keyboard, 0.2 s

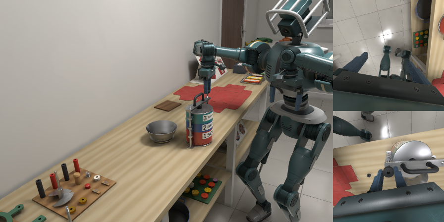R 185 473 1315, 0 100 0, -47 0 -88, 29. L 481 465 1077, 0 100 0, -55 0 83, 110. Base. Camera 1526, -2 40 92, 100 5 0

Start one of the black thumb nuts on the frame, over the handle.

R> f4 q11 x8
